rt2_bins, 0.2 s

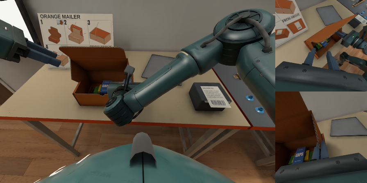R 465 53 115, 94 0 -34, 0 -100 0, 2. L 413 271 243, 44 -48 -76, -77 -63 -4, 38. Base. Head 2 47. Camera 109 3 429, 68 2 -73, 3 -100 0

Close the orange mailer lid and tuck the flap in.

0 128 128 128 128 128 128 255 129 123 152 137 134 101 98 128 128 128 128 128
